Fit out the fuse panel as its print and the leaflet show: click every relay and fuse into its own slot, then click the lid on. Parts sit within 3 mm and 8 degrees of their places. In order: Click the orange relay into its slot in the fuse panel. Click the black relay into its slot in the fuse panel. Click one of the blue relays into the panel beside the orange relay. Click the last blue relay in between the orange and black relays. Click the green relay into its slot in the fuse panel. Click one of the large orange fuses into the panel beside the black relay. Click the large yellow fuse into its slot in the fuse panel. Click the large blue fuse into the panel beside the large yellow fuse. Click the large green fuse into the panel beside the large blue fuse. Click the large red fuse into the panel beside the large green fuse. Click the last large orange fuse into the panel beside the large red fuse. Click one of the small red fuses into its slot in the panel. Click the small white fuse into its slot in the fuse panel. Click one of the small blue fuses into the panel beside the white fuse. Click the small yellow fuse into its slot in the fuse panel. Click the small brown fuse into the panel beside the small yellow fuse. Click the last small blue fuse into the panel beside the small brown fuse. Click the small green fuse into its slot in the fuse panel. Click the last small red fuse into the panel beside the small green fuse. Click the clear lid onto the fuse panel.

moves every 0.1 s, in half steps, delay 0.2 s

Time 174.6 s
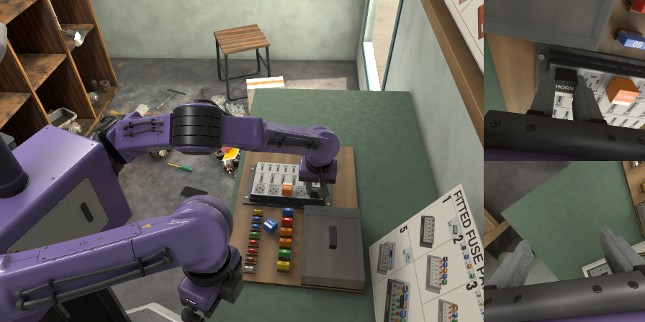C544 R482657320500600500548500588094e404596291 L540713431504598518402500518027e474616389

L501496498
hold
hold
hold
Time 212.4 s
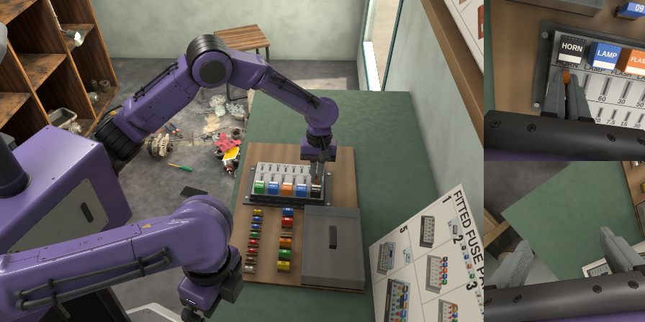C544 R482657320500600500548500588094e404596291 L541713442498599483401501517008e478608436

hold
L500520500
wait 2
L500508500
L499498502
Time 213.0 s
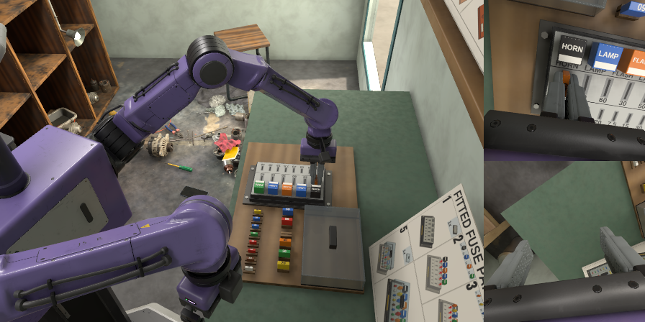C544 R482657320500600500548500588094e404596291 L541713442498599483401501517008e478608436

L501496503
hold
hold
L500496500
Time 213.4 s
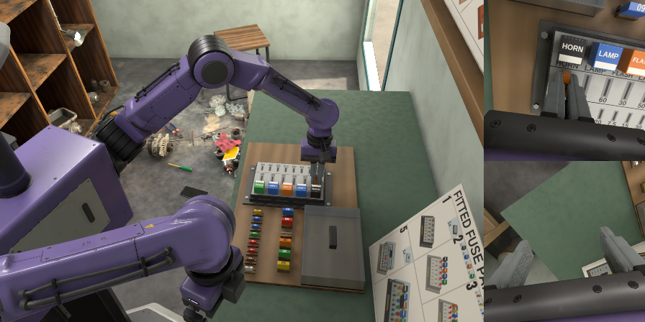C544 R482657320500600500548500588094e404596291 L541713442497598483401500517008e478608436

hold
hold
L500496500500500500510
hold
hold
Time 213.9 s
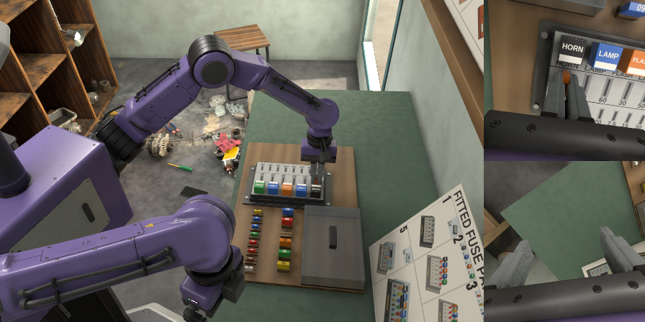C544 R482657320500600500548500588094e404596291 L541713442497598483401500517008e478608436

hold
L500488500
L500464500
L495452487502510501500
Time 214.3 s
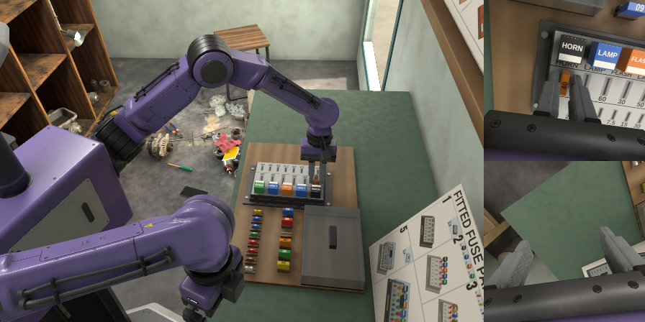C544 R482657320500600500548500588094e404596291 L541713442497598483401500517018e478608436

L484458465503524499500
L474476443504538500500
L469488430505546498500
L469496426505548498500
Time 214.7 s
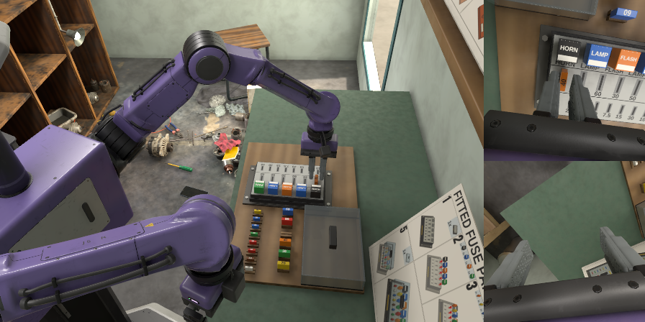C544 R482657320500600500548500588094e404596291 L540707440497599483402500522018e475604434

L467498425505548498500
L467500425504548500500
L465500424505550498500
L465500424503550497500
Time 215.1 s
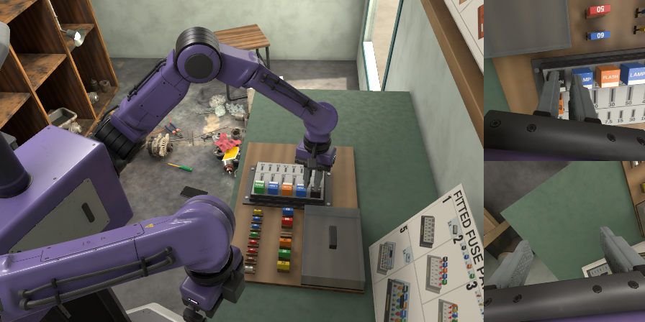C544 R482657320500600500548500588094e404596291 L536705429495599487410501544018e472600428

L465500424503548497500
L467500425503548497500
L467500425503548497500
L467500425502548496500
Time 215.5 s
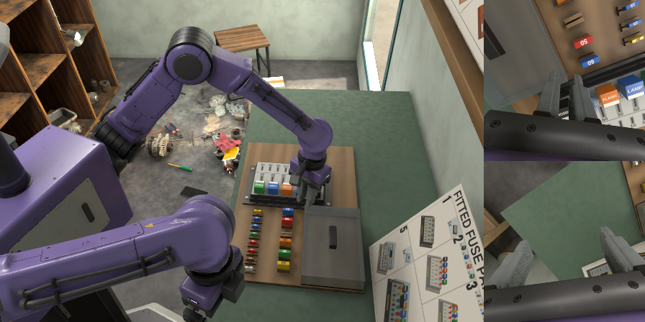C544 R482657320500600500548500588094e404596291 L530705415493599493429500570018e469596422

L467498425502548496500
L467498425502548494500
L467500425502548494500
L467502425502548494500
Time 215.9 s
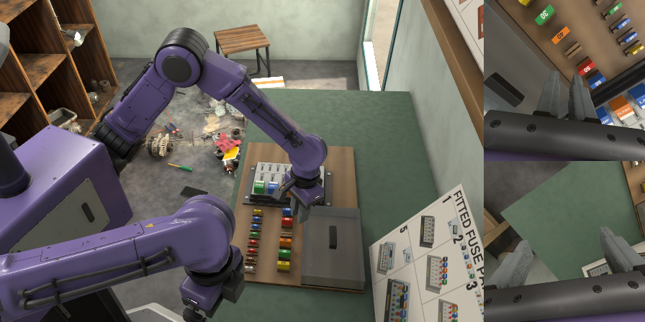C544 R482657320500600500548500588094e404596291 L524705402494600496451500587018e467594417

L467506425502548496500
L466512427500550496500
L467522429500550496500
L472534438500548496500
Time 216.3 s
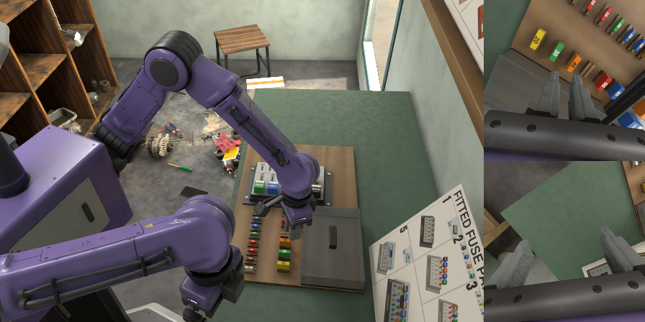C544 R482657320500600500548500588094e404596291 L519706390496600499478500597018e464593411

L479550452500544496500
L485558468500534496500
L492556483499520497500
L498542495
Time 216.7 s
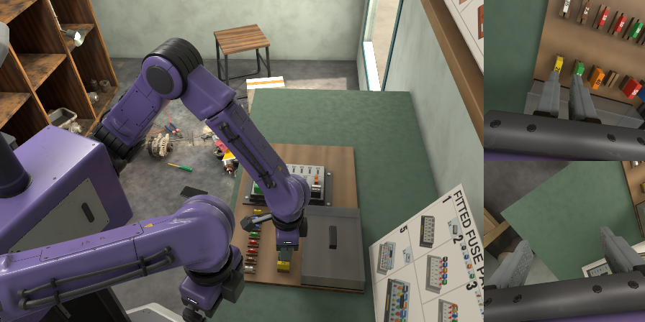C544 R482657320500600500548500588094e404596291 L514711379499600500506500600018e464594406

hold
L500510500
hold
hold
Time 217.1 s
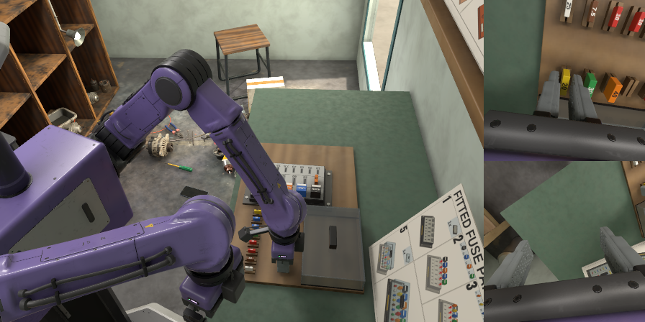C544 R482657320500600500548500588094e404596291 L513719377500600500515500599018e467598404

hold
L500500500500500500482
hold
hold
